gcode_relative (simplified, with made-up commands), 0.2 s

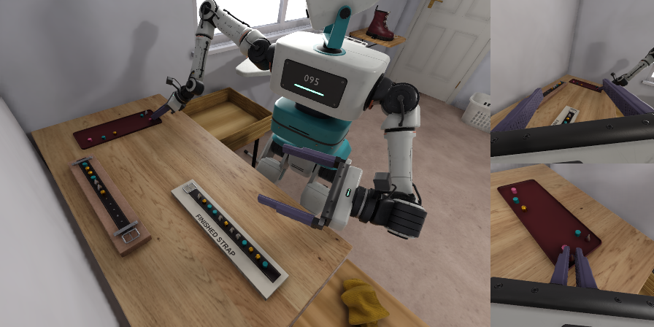R 279 -649 27, 41 -65 -64, -84 -54 0, 13. L 489 99 303, 16 -98 -7, -93 -17 33, 128. Base. Camera 862 252 692, -62 -39 -68, -60 80 8

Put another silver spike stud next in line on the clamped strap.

T1 G91 G1 X-0.1 Y-0.1 Z5.5 A0.0 B0.0 C0.0 S0.0
